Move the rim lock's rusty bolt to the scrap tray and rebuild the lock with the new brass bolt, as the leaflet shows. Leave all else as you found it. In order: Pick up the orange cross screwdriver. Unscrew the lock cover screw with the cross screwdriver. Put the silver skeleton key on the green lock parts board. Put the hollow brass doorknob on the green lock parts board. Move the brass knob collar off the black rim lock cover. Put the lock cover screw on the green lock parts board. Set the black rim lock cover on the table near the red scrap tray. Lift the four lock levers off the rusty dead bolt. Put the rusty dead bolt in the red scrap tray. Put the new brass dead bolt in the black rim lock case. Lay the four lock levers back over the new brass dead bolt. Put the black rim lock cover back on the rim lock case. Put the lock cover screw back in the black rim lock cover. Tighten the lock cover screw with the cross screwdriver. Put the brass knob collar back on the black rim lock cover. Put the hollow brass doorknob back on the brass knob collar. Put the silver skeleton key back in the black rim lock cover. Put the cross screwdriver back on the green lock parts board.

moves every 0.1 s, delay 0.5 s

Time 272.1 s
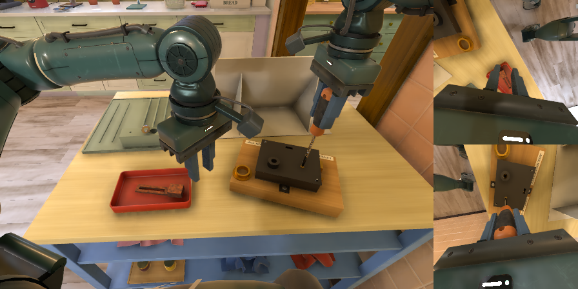C542 R555560336500600500489500599033e590497271 L495575313500600499431500428024e422532326 E519542

R501500499500449500500
R500500498500447500500
R501500499500448501500
R501501500500448501500e506508501
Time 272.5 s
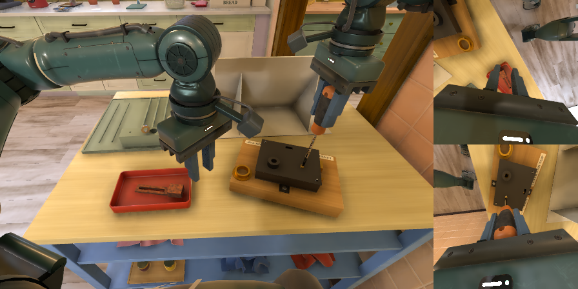C542 R555559336500600500474500596033e591497271 L495575313500600499431500428024e422532326 E519542

R501500500500447501500
R501499500501447500500
R501500500501447500500
R501501500500448500500
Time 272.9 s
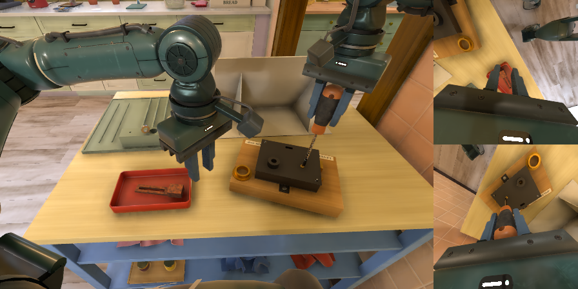C542 R555559335500600500413500550033e594502272 L495575313500600499431500428024e422532325 E519542

R501500500500447501500
R501500501500447501500e502506502
R501500501500447500500
R500500501500447500500
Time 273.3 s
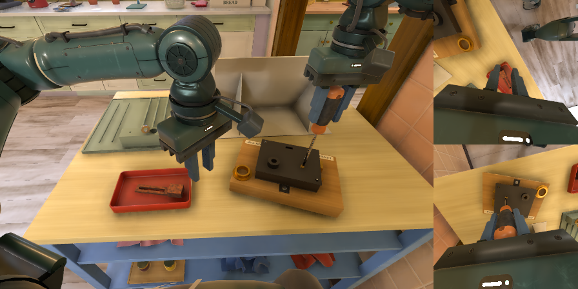C542 R556559335500600500404500474033e597506273 L495575313500600499431499428024e422532325 E519542

R500499501500447500500
R500500502500446500500
R500500501500447500500
R499500501500447501500e500505503
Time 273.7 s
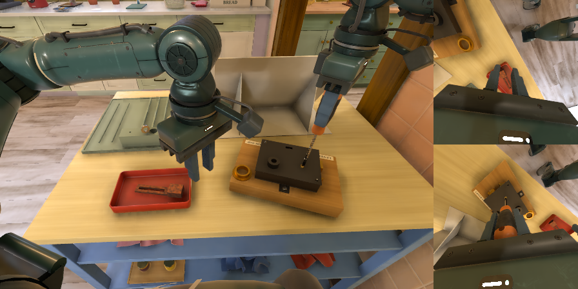C542 R556559336500600500452500412033e598509274 L495575313500600499431499428024e422532325 E519542

R499500501500447501500
R499500501500447500500
R499500501500448500500
R499499501500448500500
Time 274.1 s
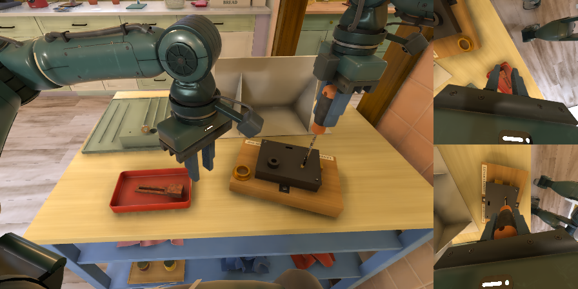C542 R556559336500600500529500404033e599513275 L495575313500600499431499428024e422532325 E519542

R498500500500447500500e499502501
R498500500500451500500
R499499500500469500500
hold
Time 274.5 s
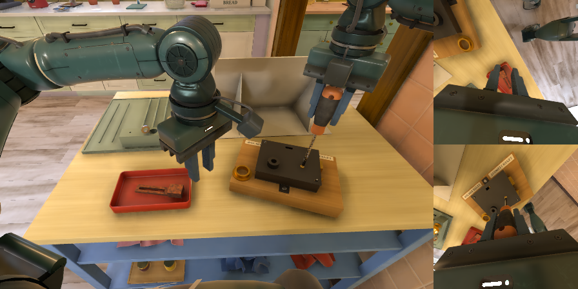C542 R556560337500600500589500454033e599516276 L495576313500600499431499428024e422532325 E519542

hold
R500500500500500500500
hold
hold
